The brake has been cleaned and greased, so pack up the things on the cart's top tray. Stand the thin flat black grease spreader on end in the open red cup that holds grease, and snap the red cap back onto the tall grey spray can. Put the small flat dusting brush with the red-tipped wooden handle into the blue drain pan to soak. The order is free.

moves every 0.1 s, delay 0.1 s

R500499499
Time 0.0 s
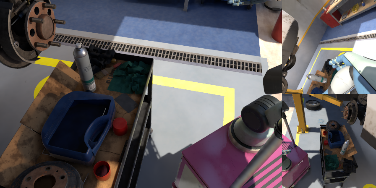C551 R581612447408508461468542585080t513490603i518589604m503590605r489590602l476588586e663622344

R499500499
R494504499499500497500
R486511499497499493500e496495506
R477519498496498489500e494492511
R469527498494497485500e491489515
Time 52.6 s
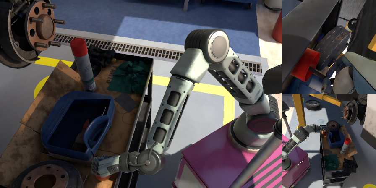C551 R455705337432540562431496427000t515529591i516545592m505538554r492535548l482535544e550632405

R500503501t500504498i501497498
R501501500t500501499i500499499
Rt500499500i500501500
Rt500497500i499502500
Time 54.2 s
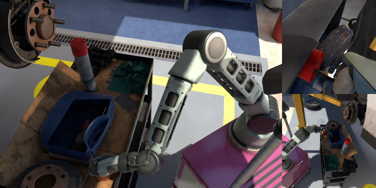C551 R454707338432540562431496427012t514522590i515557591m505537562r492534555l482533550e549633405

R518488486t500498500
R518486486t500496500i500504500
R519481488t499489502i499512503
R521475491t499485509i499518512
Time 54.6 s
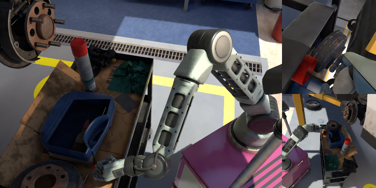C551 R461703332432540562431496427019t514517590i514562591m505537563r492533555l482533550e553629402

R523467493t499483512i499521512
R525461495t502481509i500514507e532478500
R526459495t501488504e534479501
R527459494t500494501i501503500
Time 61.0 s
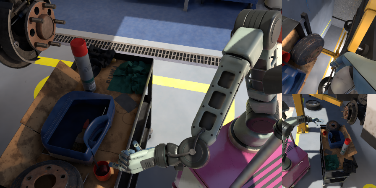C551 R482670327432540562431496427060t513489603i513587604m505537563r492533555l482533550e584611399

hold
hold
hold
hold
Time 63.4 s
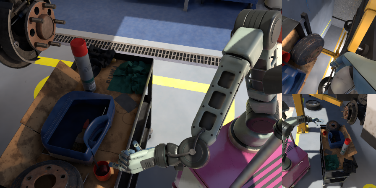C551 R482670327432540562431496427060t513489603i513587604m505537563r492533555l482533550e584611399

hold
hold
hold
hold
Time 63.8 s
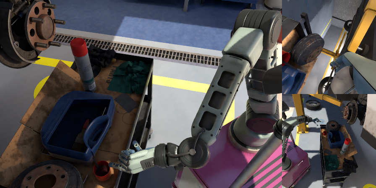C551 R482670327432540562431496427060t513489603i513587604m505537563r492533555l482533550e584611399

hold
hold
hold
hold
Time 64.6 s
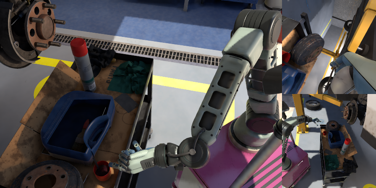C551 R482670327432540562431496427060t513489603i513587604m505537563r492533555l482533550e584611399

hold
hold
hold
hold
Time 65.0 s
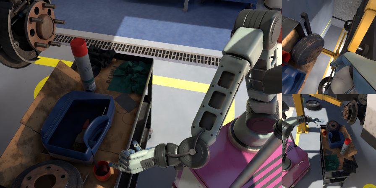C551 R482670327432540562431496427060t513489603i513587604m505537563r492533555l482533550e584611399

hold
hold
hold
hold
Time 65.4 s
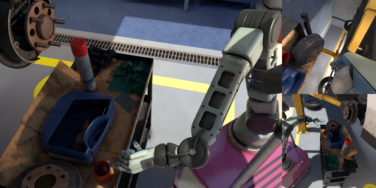C551 R482670327432540562431496427060t513489603i513587604m505537563r492533555l482533550e584611399

hold
hold
hold
hold
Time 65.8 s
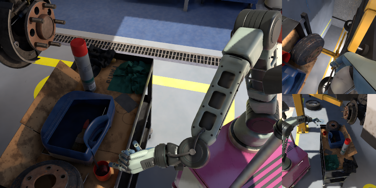C551 R482670327432540562431496427060t513489603i513587604m505537563r492533555l482533550e584611399

hold
hold
hold
hold
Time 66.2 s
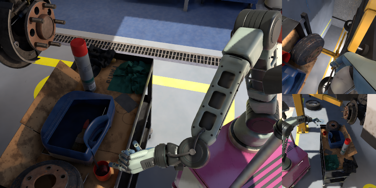C551 R482670327432540562431496427060t513489603i513587604m505537563r492533555l482533550e584611399

hold
hold
hold
hold
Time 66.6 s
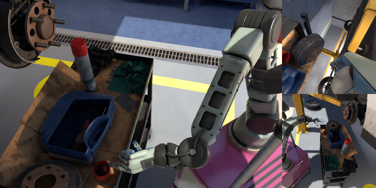C551 R482670327432540562431496427060t513489603i513587604m505537563r492533555l482533550e584611399

done
